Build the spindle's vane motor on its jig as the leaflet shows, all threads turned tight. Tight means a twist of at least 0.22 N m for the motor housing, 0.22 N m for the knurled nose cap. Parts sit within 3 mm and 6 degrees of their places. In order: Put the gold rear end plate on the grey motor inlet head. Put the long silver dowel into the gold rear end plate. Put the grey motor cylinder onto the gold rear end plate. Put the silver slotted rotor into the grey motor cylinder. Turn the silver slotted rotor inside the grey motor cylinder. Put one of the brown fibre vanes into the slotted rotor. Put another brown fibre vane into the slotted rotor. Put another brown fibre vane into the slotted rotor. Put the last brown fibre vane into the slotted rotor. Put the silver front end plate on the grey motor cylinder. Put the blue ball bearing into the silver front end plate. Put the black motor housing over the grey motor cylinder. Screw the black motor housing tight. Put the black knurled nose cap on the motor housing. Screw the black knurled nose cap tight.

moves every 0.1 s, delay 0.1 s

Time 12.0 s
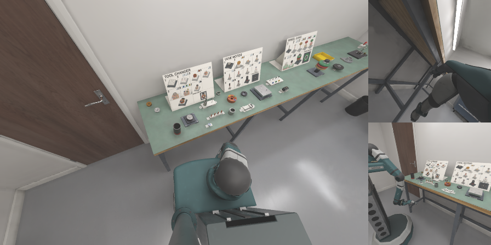C558 R577779340531572562545432557096t515488623i521606624m504606625e568677315

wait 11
B500500496
B500500485
B500500469
B500500453
R501500500 B500500441
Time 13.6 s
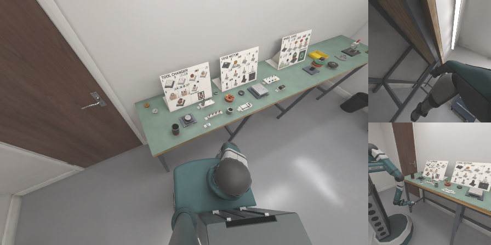C558 R578779340531572562545432557096t515488623i521606624m504606625e569677315

B500500432
B500500427
B500500425
B500500426
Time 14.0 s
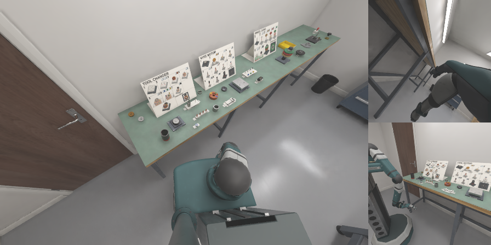C558 R578779340531572562545432557096t515488623i521606624m504606625e570677314

B500500432
B500500440
B500500453
B500500467
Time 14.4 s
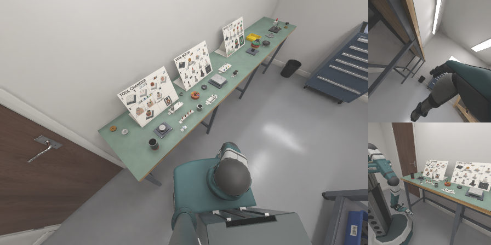C558 R578779340531572562545432557096t515488623i521606624m504606625e569677315

B500500482
hold
R499500500
hold
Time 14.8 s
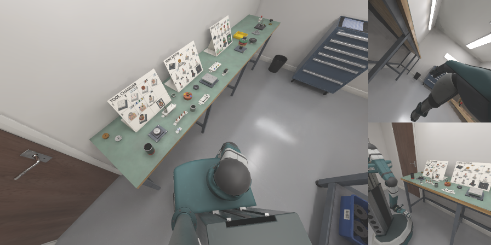C558 R578779340531572562545432557096t515488623i521606624m504606625e568677315

hold
R502500503
R510499517503500498500
R519498531505500497500
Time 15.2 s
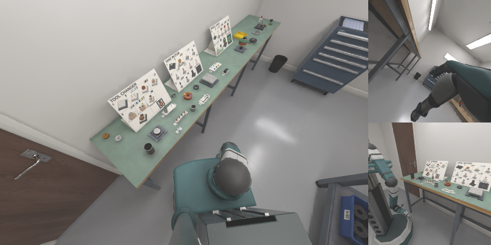C558 R578779341531572562545431557096t515488623i521606624m504606625e568677315

R522497538506500497500
R522496537505500497500
R521494535505500497500
R521492535505500497500
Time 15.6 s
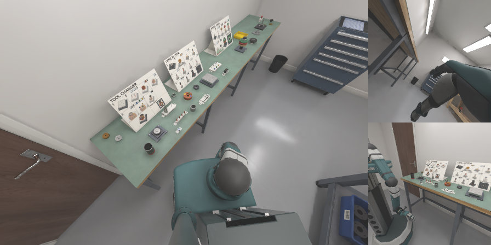C558 R587777356534565568541425551096t515488623i521606624m504606625e568677316

R521491533505500497500
R520490532505500497500
R519488530505500497500
R518487530505500497500
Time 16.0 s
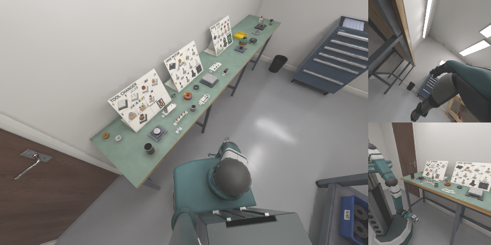C558 R595774369537559572538420546096t515488623i521606624m504606625e568677315

R518486529505500497500
R516486527504500497500
R516485525504500497500
R515484524504500498500
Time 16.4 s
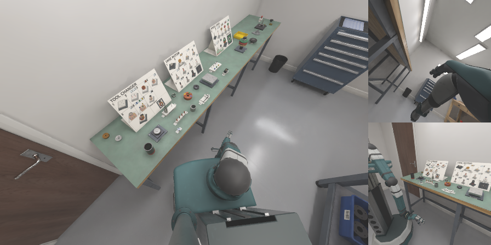C558 R603767382539552576534415540096t515488623i521606624m504606625e568677315

R514484523504500498500
R514484523504500498500
R512485521503500498500
R512484519503500498500
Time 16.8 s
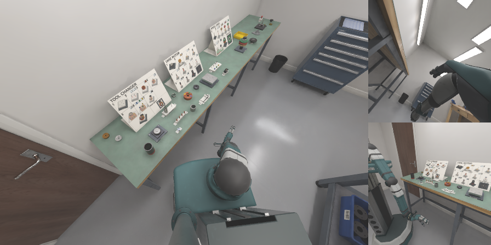C558 R610760392541546579532412535096t515488623i521606624m504606625e568677315

R511483518503500498500
R500500500500500500500
hold
hold
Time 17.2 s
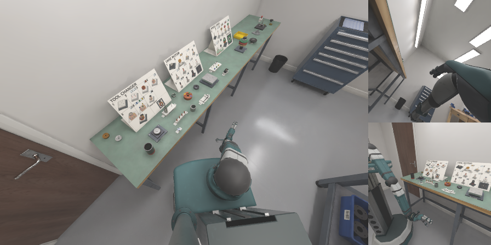C558 R611758395541545579531411534096t515488623i521606624m504606625e568677316

hold
hold
hold
B496500495
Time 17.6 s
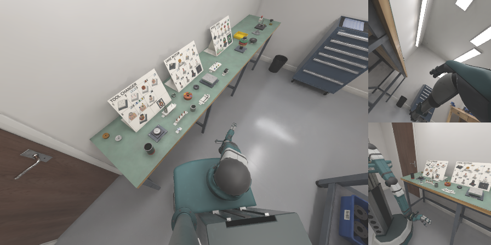C558 R611758395541545579531411534096t515488623i521606624m504606625e568677316

B488500484
B482500474
R501499498 B483500476
hold
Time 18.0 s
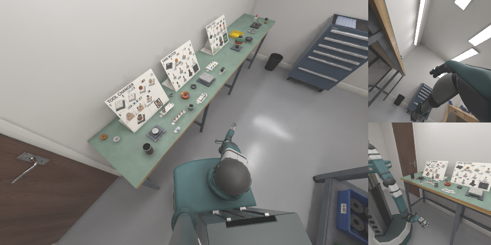C558 R612758395541545579531411534096t515488623i521606624m504606625e568677316

R499501502
hold
hold
hold
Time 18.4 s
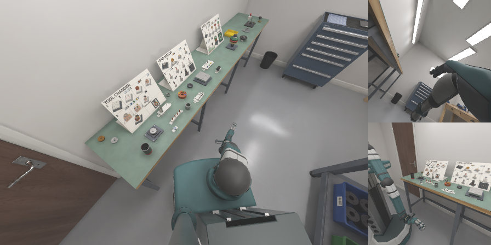C558 R611758395541545579531411534096t515488623i521606624m504606625e568677315

hold
hold
hold
R503496504501500500500
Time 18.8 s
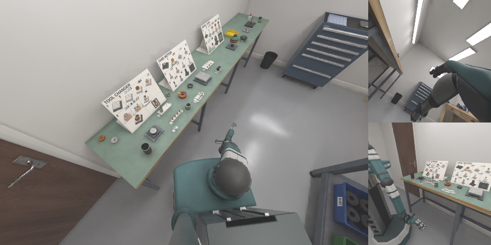C558 R611758395541545579531411534096t515488623i521606624m504606625e568677315

R506492508502500499500
R507491509
R506491508501500499500
R506490509502500499500
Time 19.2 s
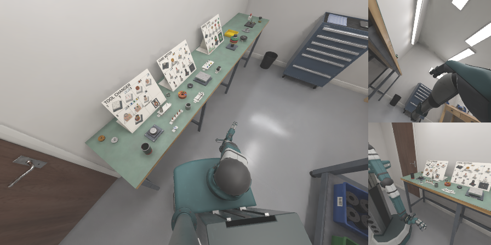C558 R614755398542543580530410532096t515488623i521606624m504606625e568676316

R506491509502500499500
R506491508502500499500
R506491508502500499500
R506491507502500499500
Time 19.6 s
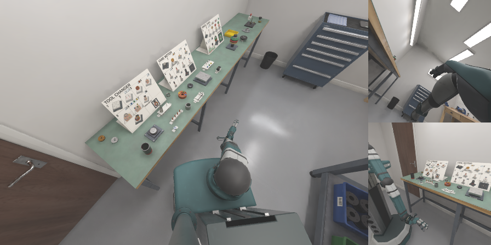C558 R616751402543540581529409530096t515488623i521606624m504606625e568677316

R506490507502500498500
R506490508
R506490508501500499500
R500500500500500500500
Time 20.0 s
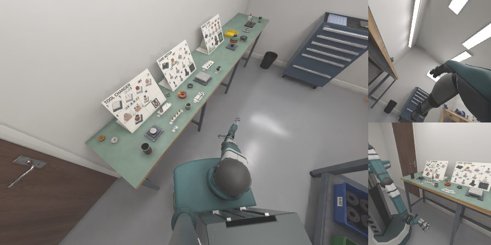C558 R619747405544537582527408528096t515488623i521606624m504606625e569676316

hold
hold
hold
hold
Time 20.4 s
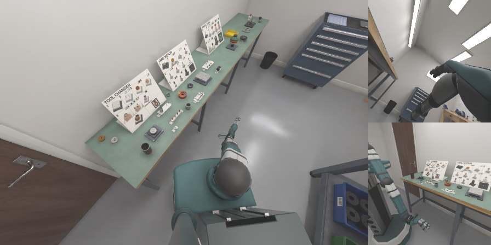C558 R618747405544537582527408528096t515488623i521606624m504606625e568677316

hold
hold
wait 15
B504500505
B512500516
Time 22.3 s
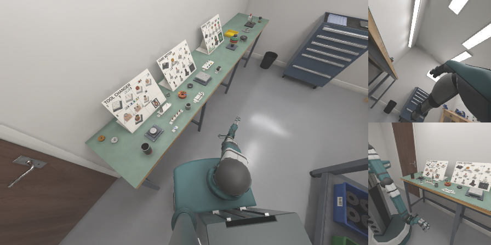C558 R618747405544537582527408528096t515488623i521606624m504606625e568677316

B518500527
R499501502 B517500527
hold
R501499498
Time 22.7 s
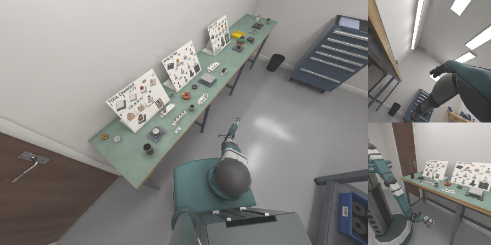C558 R618748404543538582527408528096t515488623i521606624m504606625e568677315

hold
hold
hold
hold
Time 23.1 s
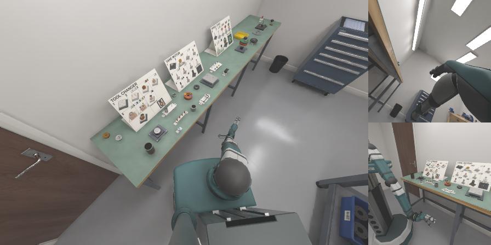C558 R618747405544537582527408528096t515488623i521606624m504606625e568677315

hold
hold
hold
R504496502501500500500
